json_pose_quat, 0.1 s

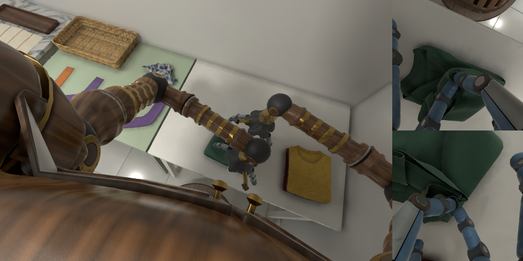R 509 -85 80, -5 13 -99, 92 -39 -9, 0, tips 0 -18 177, 115 0 177, 0 2 179, -116 0 177. L 351 -59 80, 8 11 -99, -92 40 -3, 0, tips 0 5 179, 126 0 173, 0 -13 177, -115 0 177. Base. Camera 92 21 915, 38 15 -91, 37 -93 0
{"right": {"position": [0.509, -0.085, 0.080], "rotation": [0.065, -0.832, -0.551, -0.015], "gripper": 0.000, "thumb": [0.000, -0.018, 0.177], "index": [0.115, 0.000, 0.177], "middle": [0.000, 0.002, 0.179], "ring": [-0.116, 0.000, 0.177]}, "left": {"position": [0.351, -0.059, 0.080], "rotation": [0.063, -0.548, 0.834, 0.024], "gripper": 0.000, "thumb": [0.000, 0.005, 0.179], "index": [0.126, 0.000, 0.173], "middle": [0.000, -0.013, 0.177], "ring": [-0.115, 0.000, 0.177]}, "base": [0.000, 0.000, 0.000]}

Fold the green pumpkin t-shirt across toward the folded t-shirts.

{"right": {"position": [0.507, -0.102, 0.067], "rotation": [0.067, -0.831, -0.552, -0.020], "thumb": [0.000, 0.003, 0.164], "middle": [0.000, -0.031, 0.153]}, "left": {"position": [0.348, -0.076, 0.067], "rotation": [0.063, -0.548, 0.834, 0.025], "thumb": [0.000, -0.020, 0.161], "index": [0.129, 0.000, 0.171], "middle": [0.000, 0.017, 0.155]}}
